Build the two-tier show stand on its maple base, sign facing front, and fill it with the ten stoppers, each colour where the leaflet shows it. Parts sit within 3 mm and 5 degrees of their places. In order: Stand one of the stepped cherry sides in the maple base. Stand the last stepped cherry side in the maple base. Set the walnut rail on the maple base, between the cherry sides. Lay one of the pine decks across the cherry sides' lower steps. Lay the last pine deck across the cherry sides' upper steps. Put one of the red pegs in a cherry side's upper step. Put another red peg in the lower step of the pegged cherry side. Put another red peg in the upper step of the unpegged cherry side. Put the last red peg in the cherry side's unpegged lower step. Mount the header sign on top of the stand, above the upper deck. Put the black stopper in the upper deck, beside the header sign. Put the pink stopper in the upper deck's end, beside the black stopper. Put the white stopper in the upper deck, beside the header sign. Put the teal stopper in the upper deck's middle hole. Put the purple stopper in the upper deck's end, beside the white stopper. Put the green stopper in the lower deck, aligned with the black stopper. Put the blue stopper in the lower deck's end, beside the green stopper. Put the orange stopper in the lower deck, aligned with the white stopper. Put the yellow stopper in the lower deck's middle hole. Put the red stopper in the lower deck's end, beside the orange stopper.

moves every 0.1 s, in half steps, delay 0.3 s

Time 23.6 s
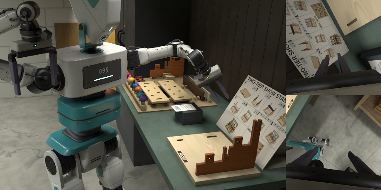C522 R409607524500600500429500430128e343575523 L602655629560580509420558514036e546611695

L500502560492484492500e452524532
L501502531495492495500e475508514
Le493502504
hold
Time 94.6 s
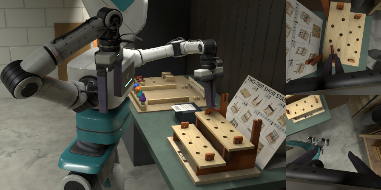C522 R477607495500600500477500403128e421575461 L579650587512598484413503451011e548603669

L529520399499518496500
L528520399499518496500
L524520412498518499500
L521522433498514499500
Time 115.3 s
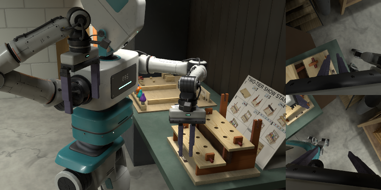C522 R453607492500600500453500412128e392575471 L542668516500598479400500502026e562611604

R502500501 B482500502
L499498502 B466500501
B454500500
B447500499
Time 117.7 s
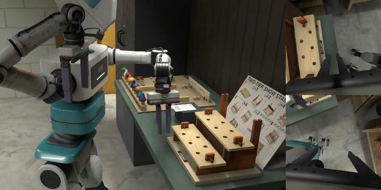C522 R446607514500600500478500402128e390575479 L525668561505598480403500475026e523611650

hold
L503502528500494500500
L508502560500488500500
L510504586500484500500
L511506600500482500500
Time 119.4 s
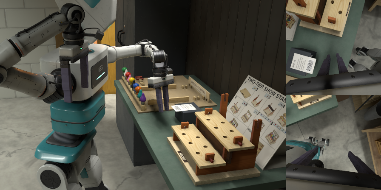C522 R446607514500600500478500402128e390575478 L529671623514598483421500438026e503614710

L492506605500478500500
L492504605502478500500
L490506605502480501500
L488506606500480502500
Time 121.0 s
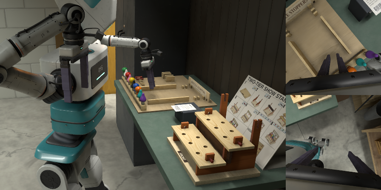C522 R446607514500600500478500402128e390575479 L517676720521598494476499403026e428609734

L468506600502480500500
L468504600502478501500e489502496
L466504600502478501500e496508499
L464506601502480500500
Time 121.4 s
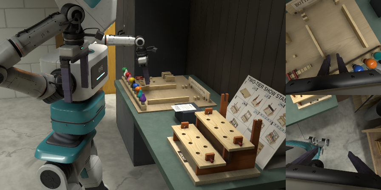C522 R446607514500600500478500402128e390575479 L510677743521598497492499400026e422609732

L462506599502480500500
L461506597502480500500
L461506597502480501500
L463508595502480501500
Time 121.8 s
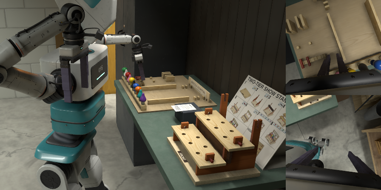C522 R446607514500600500478500402128e390575479 L502679765521598501508499400026e421611732

L469514577502484500500
L480518556502488500500
L490512529
L500502508
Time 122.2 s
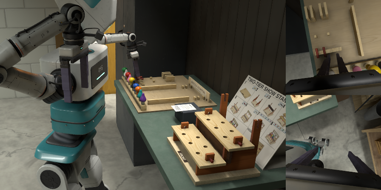C522 R446607514500600500478500402128e390575479 L493680787520598504523499403026e425611733

hold
hold
L502514501500502502500
L504528501500504502500
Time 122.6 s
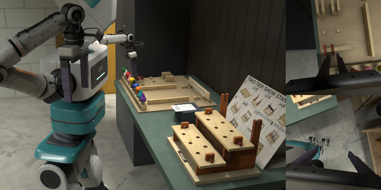C522 R446607514500600500478500402128e390575479 L490683794520598505528500404026e428612734

L509536502
L507534503500502500500
L504520501
hold
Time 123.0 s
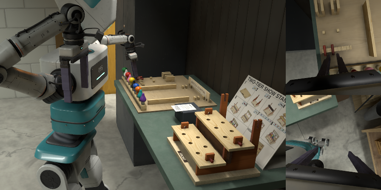C522 R446607514500600500478500402128e390575479 L491686794519598506527500404026e429613734

hold
L500498500500500500474
hold
hold
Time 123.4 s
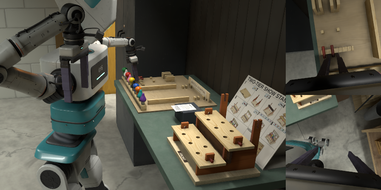C522 R446607514500600500478500402128e390575479 L492690795519598505526500403026e431614734

hold
hold
hold
L500496500
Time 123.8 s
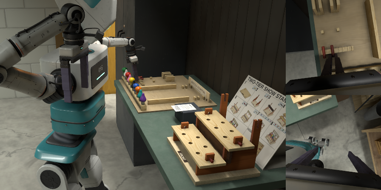C522 R446607514500600500478500402128e390575479 L492690795519598505526500403011e431614734

L500472498
L503448493
L513440468500508500500
L527444438500516500500
L534462418500520500500
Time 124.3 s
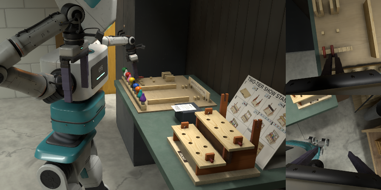C522 R446607514500600500478500402128e390575479 L492686794519598506526500403011e430613734

L538480407498522500500e480498494
L541488402498524500500e485504495
L541490402498524500500
L539490403498524500500
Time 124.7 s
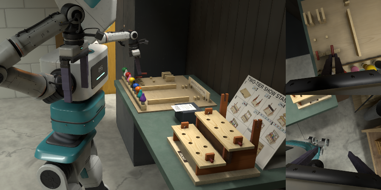C522 R446607514500600500478500403128e390575479 L498675780520598504514501401011e425609733

L538490401498524500500
L538490401498524499500
L538490401498524499500
L538488401498524500500e522508507
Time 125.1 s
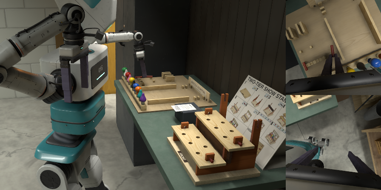C522 R446607514500600500478500402128e390575479 L507673758520598501496502400011e423609732

L537488403500524500500
L537490403500524500500
L536490401498524500500
L536488401498524500500
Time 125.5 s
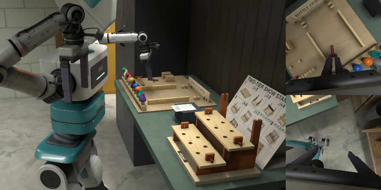C522 R446607514500600500478500402128e390575479 L514671739520598497480501402011e426609733

L537488403500524498500
L537490403500524498500
L539488403500524500500
L539488403500524500500
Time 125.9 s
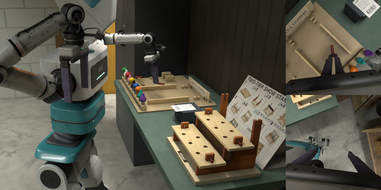C522 R446607514500600500478500402128e390575479 L524668714519598494460502408011e436609735

L539490403498524500500
L539488403498524499500
L541488404500524498500
L541490404500524500500
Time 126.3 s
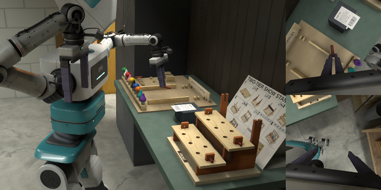C522 R446607514500600500478500402128e390575479 L532665693518598491444502417011e453610735

L541490404500524500500
Re500502500 L543488405500522498500e588502457
L543488405500522498500
L545486405500524498500
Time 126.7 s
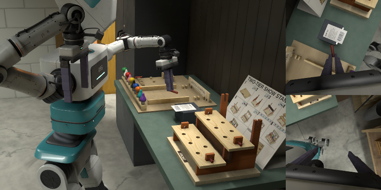C522 R446607514500600500478500402128e390575479 L541663671515598488429502429011e474612730

L546488407500524498500
L548490408500524498500
L548490408500524498500
L550488408500524498500e560492422
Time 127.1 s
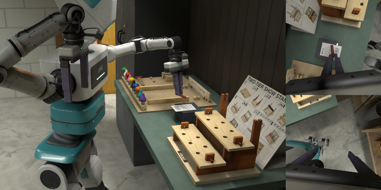C522 R446607514500600500478500402128e390575479 L550661653513598485419502441011e494613718

Re502498500 L551488410499522496500e553486420
L553492411499522496500e544488418
L554496415498522499500
L546506432498518499500
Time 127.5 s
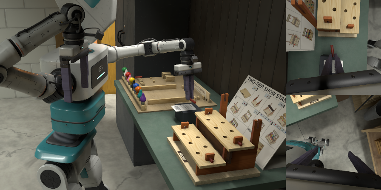C522 R446607514500600499478500402128e390575478 L562658629510598483409503460011e510612701

L532514451499512496500
L517512477499506496500
L507504494500502498500
hold
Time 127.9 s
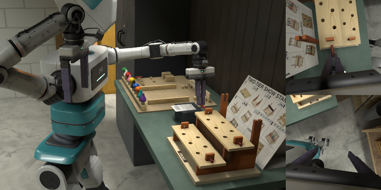C522 R446607514500600500478500402128e390576479 L572657614508598481404502473011e519610682

hold
hold
Re493496506 L501504498499500504500
L501506494497500507500
L502504491
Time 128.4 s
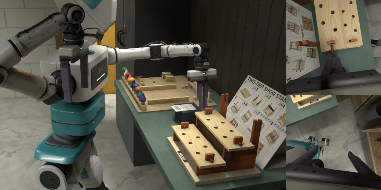C522 R446607514500600500478500402128e390576479 L574659611509598481403504476011e520610679

L502502491500500502500
L502502491
L504502489
L504502489
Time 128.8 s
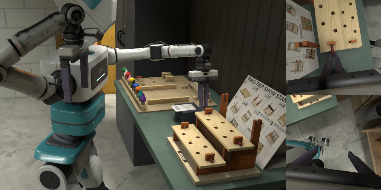C522 R446607514500600500478500402128e389575480 L574660609506598480403500476011e521611677

L504502491
L503502493
hold
hold
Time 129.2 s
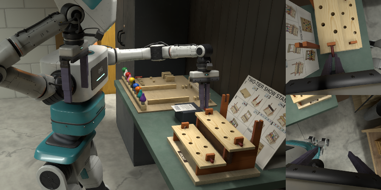C522 R446607514500600500478500402128e389575480 L575660607505598480403500476011e521610674

hold
L503502487
L506500474
L507500470
L507500476
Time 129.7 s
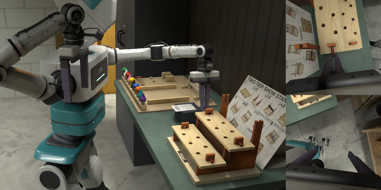C522 R446607514500600500478500402128e390575480 L575660606505598480403500476011e521610673

L505500486
hold
L499500504
L498500509
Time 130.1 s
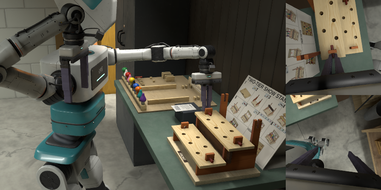C522 R446607514500600500478500402128e389575480 L577660601505598480403500476011e522610667

L497498507
hold
L500500500
hold
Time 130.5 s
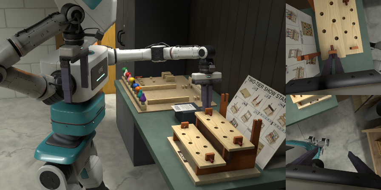C522 R446607514500600500478500402128e390575480 L577660601505598480403500476011e522610668

L500500500500500500515
hold
hold
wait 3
L499498502
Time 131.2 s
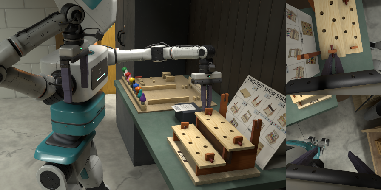C522 R446607514500600500478500402128e390575480 L576659602505598480403500476011e522610668

L492480520500496500500
L483466543500492500500
L471476570500486500500
L462498591500480500500e471504601
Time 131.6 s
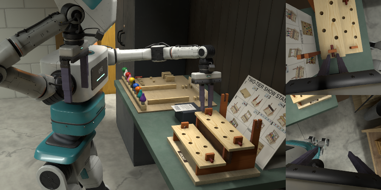C522 R446607514500600500478500402128e390575480 L576659602505598480403500475026e522610668

L458512600500476502500
L456514601500476502500
L456512601500476502500
L456514601500476502500
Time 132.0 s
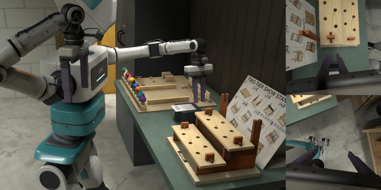C522 R446607514500600500478500402128e390575480 L569655619509598481407501463026e518609685

L456516601500478502500
L456514601499478502500
L456514601499476502500
L456514601500476502500e418496562
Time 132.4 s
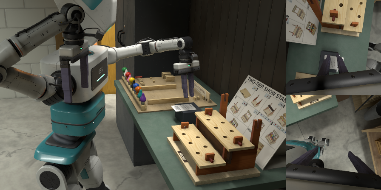C522 R446607514500600500478500402128e389575480 L559658641512598483415501447026e507613706

L456514601502478501500
L456514601500478502500
L456516601500476502500
L456514601500476502500
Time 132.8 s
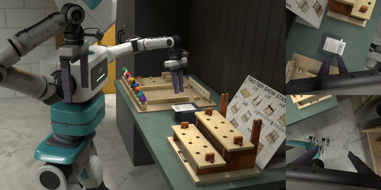C522 R446607514500600500478500402128e390575480 L550661664515598485426501432026e489614722

L456514601500478502500
L456512601500478502500
L456514599500476502500
L456514601502476500500e417496507
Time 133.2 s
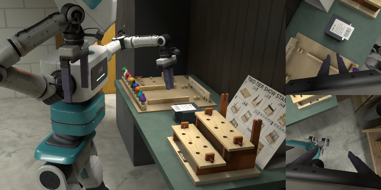C522 R446607514500600500478500402128e390575480 L541664683517598487438500421026e468613732

L458514600502478500500e423502504
L458512600500478500500
L456514601500476502500
L456514601500476502500
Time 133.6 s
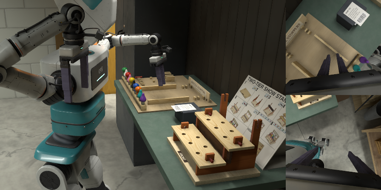C522 R446607514500600500478500402128e389575480 L530668709519598491455500411026e448611736

L456512601502476500500
L456514601502476500500
L456514601500476500500
L456512601500478500500e474506494
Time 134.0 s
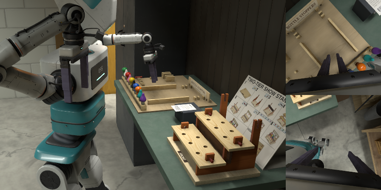C522 R446607514500600500478500402128e390575480 L520670731520598493472499404026e433611735

L456512601502478501500
L456514601502476501500
L456514601502476500500
L456514601502476500500
